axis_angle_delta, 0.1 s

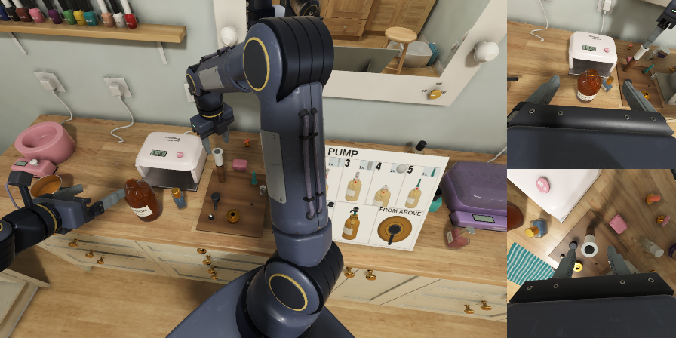R 484 -316 193, 0 0 -100, 0 -100 0, 55. L 510 10 242, 45 -70 -55, -79 -60 12, 110. Base. Head -42 53. Camera 28 -51 749, 45 -41 -80, -67 -74 0

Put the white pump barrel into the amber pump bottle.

right position: 0.0 0.0 0.0; rotation: -0.45 -0.87 -0.21 0.1
left position: 1.2 -2.0 -2.5; rotation: -0.46 -0.65 -0.60 10.0
base: 0.0 0.0 0.0
